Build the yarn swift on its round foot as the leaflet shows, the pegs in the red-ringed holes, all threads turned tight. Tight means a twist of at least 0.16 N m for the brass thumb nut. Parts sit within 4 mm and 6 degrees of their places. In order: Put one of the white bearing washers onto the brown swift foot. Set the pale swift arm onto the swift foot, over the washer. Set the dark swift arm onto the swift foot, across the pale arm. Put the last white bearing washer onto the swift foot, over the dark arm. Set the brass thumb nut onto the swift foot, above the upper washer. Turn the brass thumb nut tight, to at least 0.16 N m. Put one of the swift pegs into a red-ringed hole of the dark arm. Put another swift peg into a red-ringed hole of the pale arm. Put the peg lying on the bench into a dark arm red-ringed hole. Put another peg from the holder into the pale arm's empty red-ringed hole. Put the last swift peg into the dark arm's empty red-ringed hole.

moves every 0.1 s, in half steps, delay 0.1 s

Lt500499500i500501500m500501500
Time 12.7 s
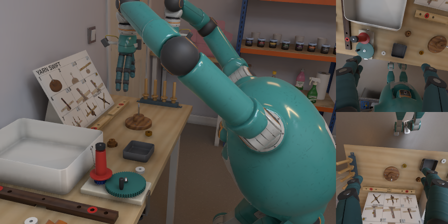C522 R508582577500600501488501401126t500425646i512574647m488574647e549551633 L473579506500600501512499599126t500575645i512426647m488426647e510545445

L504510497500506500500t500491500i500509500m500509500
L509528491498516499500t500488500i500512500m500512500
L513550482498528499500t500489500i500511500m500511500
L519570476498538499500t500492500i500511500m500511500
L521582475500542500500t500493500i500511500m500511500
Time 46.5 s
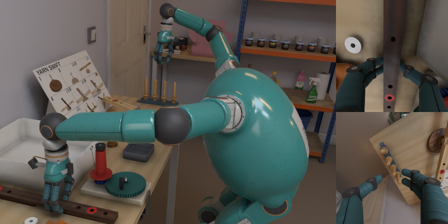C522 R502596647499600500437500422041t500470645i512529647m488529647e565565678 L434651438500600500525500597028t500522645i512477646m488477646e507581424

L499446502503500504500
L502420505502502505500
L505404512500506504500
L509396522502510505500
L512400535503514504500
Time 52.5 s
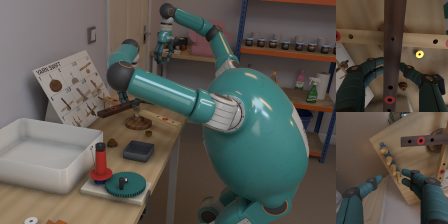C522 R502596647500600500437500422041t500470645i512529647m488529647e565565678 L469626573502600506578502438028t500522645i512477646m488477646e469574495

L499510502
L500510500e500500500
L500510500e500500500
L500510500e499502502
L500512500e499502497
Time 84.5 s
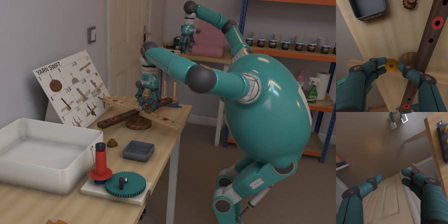C522 R534596718500600500438500422041t500470645i512529647m488529647e596565749 L488625562500600500416500555021t500520645i512481646m488482646e532575502

L479452534500432500500
L479466534500430500500e473482533
L481476535499430502500e477478533
L481484535499430502500
L479490534501430503500
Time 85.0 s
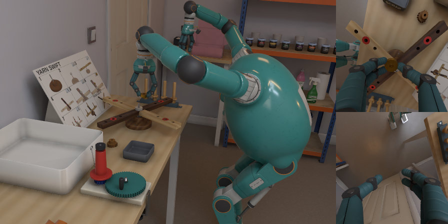C522 R534596718500600500438500422041t500470645i512529647m488529647e596565749 L482612572500600500401500488021t500520645i512482646m488482646e524570511

L479498534502430501500
L481502535500430500500
L481508535500430500500
L481510533499434502500
L483516530499442502500e485494526
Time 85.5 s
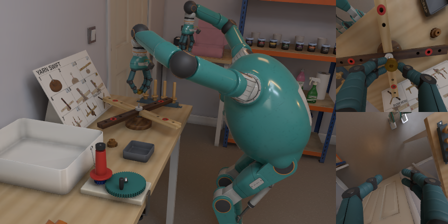C522 R534596718500600500438500422041t500470645i512529647m488529647e596565749 L477612581500600500428500430021t500520645i512482646m488482646e518568519

L487520522501456503500e491494518
L492524512502474501500
L498520504
L500510500500498500500
hold
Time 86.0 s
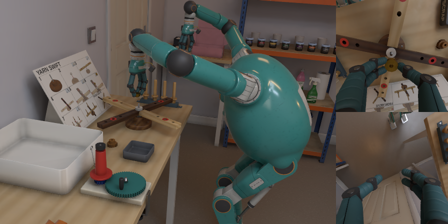C522 R534596718499600500438500422041t500470645i512529647m488529647e596565749 L475617585500600500450500413021t500520645i512482646m488482646e515568523

hold
hold
L503504499
L505508498
L505510498
L505508498
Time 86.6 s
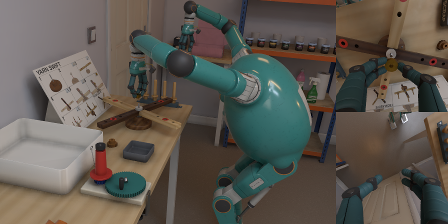C522 R534596718499600500438500422041t500470645i512529647m488529647e596565749 L475619585500600500450500413021t500520645i512482646m488482646e515568523

L505508498
L505510498
L505510498
L505510498
L503510499
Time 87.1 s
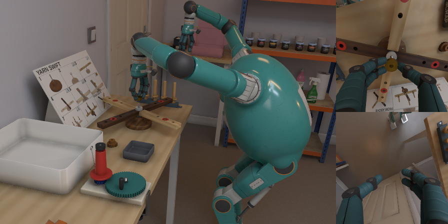C522 R534596718500600500438500422041t500470645i512529647m488529647e596565749 L477621585500600500450500413021t500520645i512482646m488482646e516569521

L503510499
L502510501
L500512500
L500512500
L500510500
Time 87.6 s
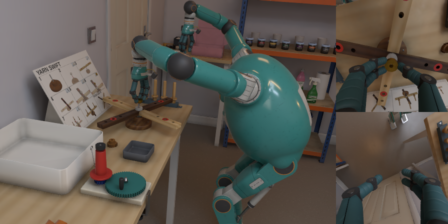C522 R534596718500600500438500422041t500470645i512529647m488529647e596565749 L477624585500600500450500413021t500520645i512482646m488482646e516570521

L500510500
L500512500
L500512500
L500510500
hold
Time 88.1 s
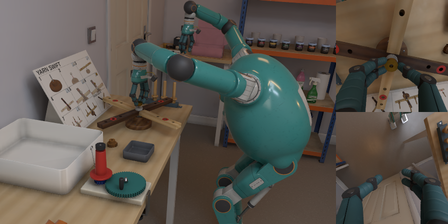C522 R534596718500600500438500422041t500470645i512529647m488529647e596565749 L477627584500600500450500413021t500520645i512482646m488482646e515571520

hold
L502500501
hold
L502500501500508500500t500486494i500511496m500510497
L499500502500546500500t500478490i500517493m500516494
L499500502498588499500t500476489i500518493
L499500502498608499500i500518493m500516494e496504503
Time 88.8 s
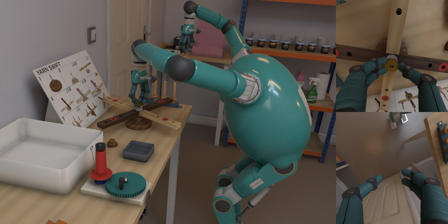C522 R534596718500600500438500422041t500470645i512529647m488529647e596565749 L477628584500600500439500421020t500520645i512482646m488483646e515572520

L500500504501612498500
L500500504501614498500
L500500504501614498500e496504503
L500500504500614500500
L500500504500614500500
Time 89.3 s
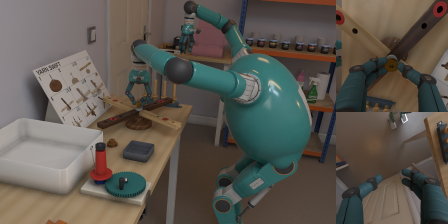C522 R534596717500600500438500422041t500470645i512529647m488529647e596565749 L477628585500600500401500512019t500519645i512482646m488483645e514574521

L500500504501612498500
L502500505501612498500
L502500505500614500500e500500500
L503500504500614500500
L503500504501614498500t500478490i500520492m500518493
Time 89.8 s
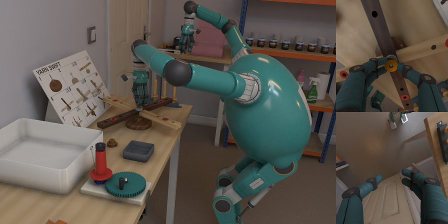C522 R534596717500600500438500422041t500470645i512529647m488529647e596565749 L477628585500600500460500592019t500518644i512482646m488482646e514575521

L503500504501614498500
L503500504501612498500
L503500504501612498500e497506501
L503500504501614498500
L504500502501614498500
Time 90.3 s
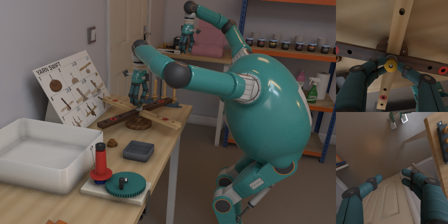C522 R534596717499600500438500422041t500470645i512529647m488529647e596565749 L478628585500600500559500581019t500518644i512482646m488482646e513578520

L502500501501614498500e501502498
L501500503501614498500
L501500503501614498500
L501500503501612498500
L501500503501612498500
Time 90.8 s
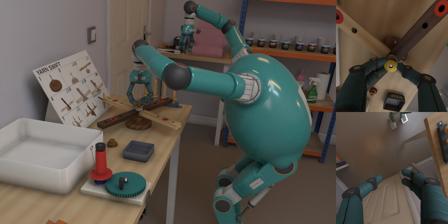C522 R534596717500600500438500422041t500470645i512529647m488529647e596565749 L478628585500600500600500499019t500518644i512482646m488482646e513579520

L501500503501606498500e501502498
L501500503501568498500
L503500504500526500500
hold
hold
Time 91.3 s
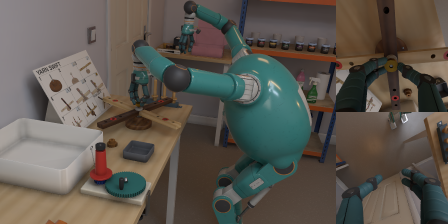C522 R534596717499600500438500422041t500470645i512529647m488529647e596565749 L478628584500600500568500426019t500519645i512482646m488482646e513580519

L500500500500500500500
hold
hold
hold
L500500500
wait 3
Lt500479490i500518493m500517493
L501500503t500490496i500509497m500508497
L503500504499498497500t500501500i500500501m500500501
L503500504499496497500t500501500i500498500m500498500
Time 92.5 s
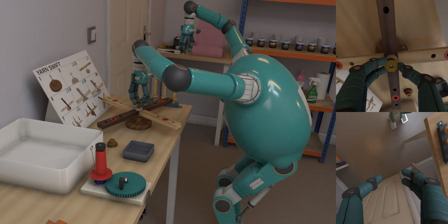C522 R534596718500600500438500422041t500470645i512529647m488529647e596565749 L477628584499600500567501426020t500520645i512482646m488482646e513580519

L504500502500488500500t500502500i500497500m500497500
L504500502500450500500t500502500i500497500
L501500503500406500500i500498500m500498500
L499502502499386502500
L500500500499382502500e504486500
